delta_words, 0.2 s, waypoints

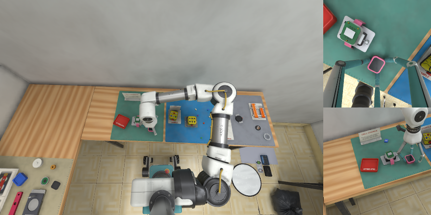R -69 895 237, 1 100 0, 100 -1 -4, 49, tips 0 -30 199, 28 17 200, -26 16 200. Camera 908, 0 92 40, 100 0 0

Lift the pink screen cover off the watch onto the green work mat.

R up 16 tipaway 0 open 2t500498500i500500500m500501500
